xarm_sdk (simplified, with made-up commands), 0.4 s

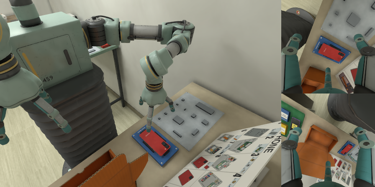R 312 -120 299, 0 0 -100, 0 100 0, 142, tips 0 -82 147, 71 41 147, -71 41 147. L 387 229 113, -2 5 -100, 51 86 3, 142, tips 0 81 147, 71 -41 147, -71 -41 147. Base. Camera 684 -86 608, -57 48 -66, 67 75 -4
right.set_servo_cartesian([312.1, -120.2, 298.7, -180.0, -0.2, -180.0])
right.set_gripper_position(850)
right.move_thumb(0.0, -81.8, 146.7)
right.move_index(70.7, 40.8, 146.7)
right.move_middle(-70.7, 40.8, 146.7)
left.set_servo_cartesian([387.0, 229.2, 112.6, 178.2, -2.4, 149.6])
left.set_gripper_position(850)
left.move_thumb(0.0, 80.8, 146.6)
left.move_index(70.9, -41.2, 146.8)
left.move_middle(-70.9, -41.2, 146.7)
base.move(0.0, 0.0, 0.0)

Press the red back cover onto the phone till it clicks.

right.set_servo_cartesian([312.0, -119.4, 298.7, -179.9, -0.2, -180.0])
left.set_servo_cartesian([346.6, 243.9, 141.2, 179.9, -0.1, 149.6])
left.move_thumb(0.0, 82.2, 146.0)
left.move_index(70.9, -41.3, 147.0)
left.move_middle(-71.0, -41.5, 146.9)
